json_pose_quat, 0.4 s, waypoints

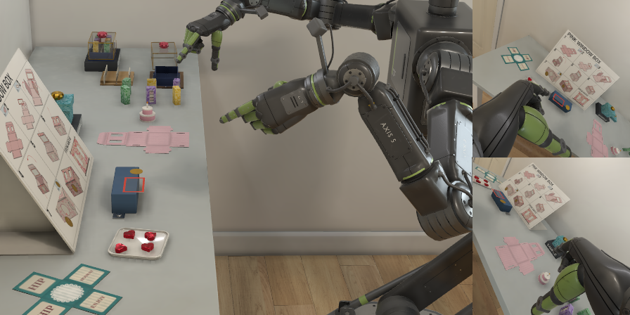R 571 -202 978, 25 19 -95, 74 60 32, 72, tips 15 -12 123, 15 106 124, 6 44 75, -10 40 66, -21 39 60. L 441 361 1075, 50 -77 -40, -73 -62 28, 72, tips 15 12 123, 15 -106 124, 6 -44 74, -10 -40 66, -21 -39 60. Base. Camera 457 1726 1576, 0 -91 -41, -100 -2 4
{"right": {"position": [0.571, -0.202, 0.978], "rotation": [0.073, 0.425, 0.890, 0.144], "gripper": 0.072, "thumb": [0.015, -0.012, 0.123], "index": [0.015, 0.106, 0.124], "middle": [0.006, 0.044, 0.075], "ring": [-0.010, 0.040, 0.066], "little": [-0.021, 0.039, 0.060]}, "left": {"position": [0.441, 0.361, 1.075], "rotation": [0.331, 0.789, -0.281, 0.434], "gripper": 0.072, "thumb": [0.015, 0.012, 0.123], "index": [0.015, -0.106, 0.124], "middle": [0.006, -0.044, 0.074], "ring": [-0.010, -0.040, 0.066], "little": [-0.021, -0.039, 0.060]}, "base": [0.000, 0.000, 0.000]}

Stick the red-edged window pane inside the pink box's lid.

{"right": {"position": [0.572, -0.201, 0.977], "rotation": [0.071, 0.426, 0.890, 0.145], "index": [0.016, 0.106, 0.124]}, "left": {"position": [0.442, 0.361, 1.074], "rotation": [0.332, 0.790, -0.280, 0.433], "index": [0.016, -0.106, 0.124], "ring": [-0.010, -0.041, 0.067]}, "base": [0.052, -0.034, 0.095]}
